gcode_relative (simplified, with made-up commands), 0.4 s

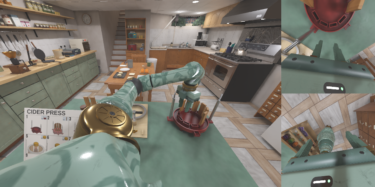R 298 -395 270, 0 1 -100, -57 -82 -1, 110. L 464 434 193, 1 0 -100, 12 -99 0, 36. Base. Head 72 31. Camera 92 86 553, 27 81 -51, 95 -31 0

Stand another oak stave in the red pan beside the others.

T2 G91 G1 X-94.2 Y65.5 Z-5.5 A0.0 B-0.1 C-6.2 S36.2
